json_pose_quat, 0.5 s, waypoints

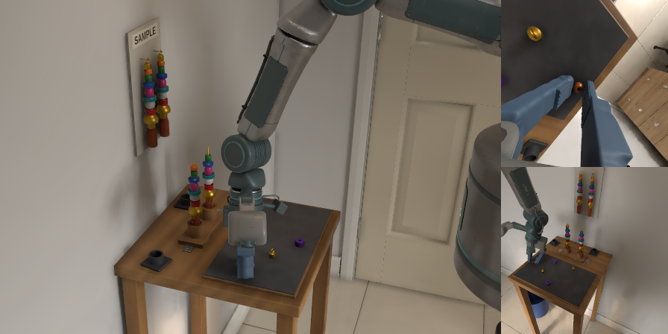R 520 276 830, -13 21 -97, -53 81 24, 20. Base. Camera -44 1178 1609, 47 -76 -45, -85 -53 1
{"arm": {"position": [0.520, 0.276, 0.830], "rotation": [0.033, 0.281, -0.952, -0.118], "gripper": 0.020}, "base": [0.000, 0.000, 0.000]}

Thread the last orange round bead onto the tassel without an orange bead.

{"arm": {"position": [0.520, 0.277, 0.820], "rotation": [0.029, 0.282, -0.952, -0.118], "gripper": 0.013}}
